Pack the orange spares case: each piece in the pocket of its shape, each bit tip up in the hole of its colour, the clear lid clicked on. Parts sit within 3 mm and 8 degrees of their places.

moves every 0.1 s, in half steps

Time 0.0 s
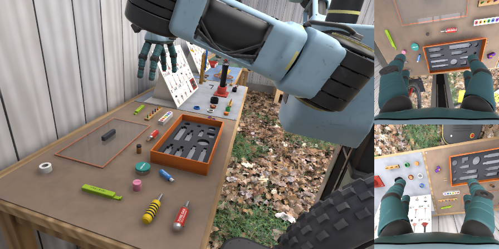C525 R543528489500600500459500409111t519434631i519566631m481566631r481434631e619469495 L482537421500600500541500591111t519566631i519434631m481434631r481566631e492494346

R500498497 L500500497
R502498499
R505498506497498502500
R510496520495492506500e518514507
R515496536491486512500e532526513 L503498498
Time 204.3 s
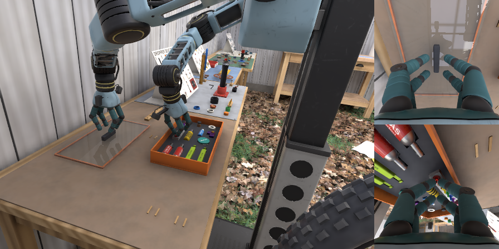C525 R502593440525594524430500572004t519491631i519511632m481509631r481489631e515509490 L438592434500600500596500471025t518521631i519479631m481479631r481521631e470501374

R503498500t500495500i500504499r500497500
R504484502
R504468505
R507446520i500499500m500501500
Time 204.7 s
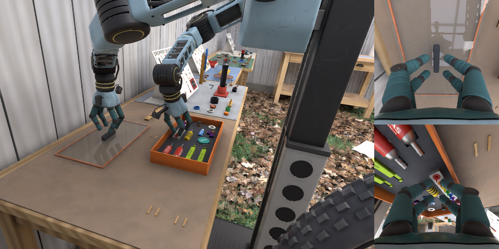C525 R502592440525594524431500572012t519486631i519515631m481513631r481487631e515508491 L438592434500600500596500471025t518521631i519479631m481479631r481521631e470501374

R512430536
R518430557e509466571
R522440569
R522460569
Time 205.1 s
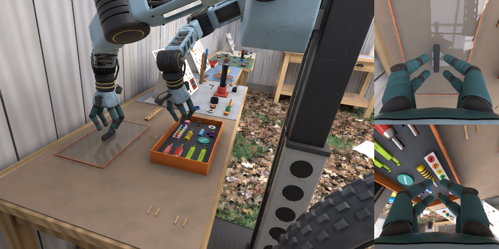C525 R504582447524594524430500572011t519486631i519514631m481514631r481487631e516503501 L438592434500600500596500471025t518521631i519479631m481479631r481521631e470501374

R519478558
R513490538
hold
hold
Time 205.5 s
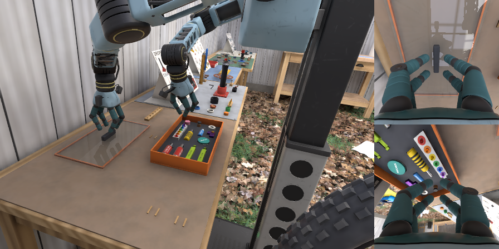C525 R506579454524594524430500572011t519486631i519514631m481514631r481487631e518501508 L438592434500600500596500471025t518521631i519479631m481479631r481521631e470501374

R502500503
hold
hold
R503502488500498500500
R503508470500496500500
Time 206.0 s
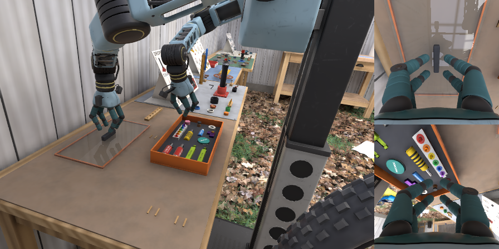C525 R506579454525594524430500572011t519486631i519514631m481514631r481487631e518501508 L438592434500600500596500471025t518521631i519479631m481479631r481521631e470501374

R502522443500492500500
R502538423500490500500
R501552409500490500500
R500558404500490500500
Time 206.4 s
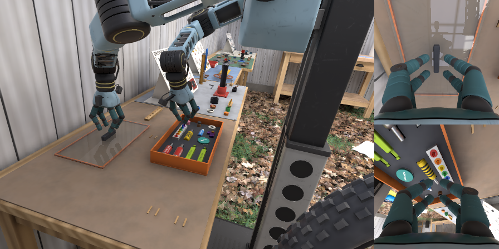C525 R506584445524594526427500569011t519486631i519514631m481514631r481487631e515505498 L438592434500600500596500471025t518521631i519479631m481479631r481521631e470501374

R501556416498490501500
R502548433
R503538458
R503530478
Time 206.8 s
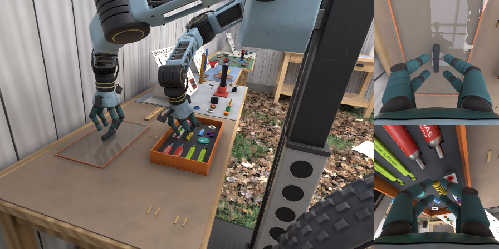C525 R506592433524593527425500566011t519486631i519514631m481514631r481486631e515510485 L438592434500600500596500471025t518521631i519479631m481479631r481521631e470501374

R502524489
R501518494
R501512494
R500506493
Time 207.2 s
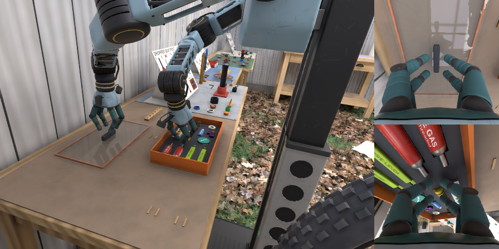C525 R506595432523594526424500566011t519486631i519514631m481514631r481486631e516511483 L438592434500600500596500471025t518521631i519479631m481479631r481521631e470501374

R500502493
R500500493
R501498494
hold
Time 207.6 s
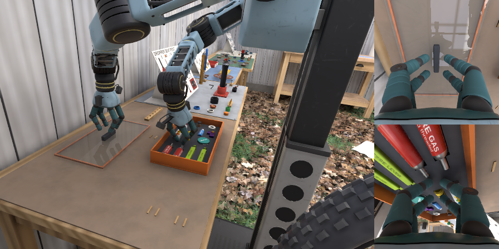C525 R505596431523594526424500565011t519486631i519514631m481514631r481486631e516511482 L438592434500600500596500471025t518521631i519479631m481479631r481521631e470501374

R503496500
R503492508
R504480512
R506470515
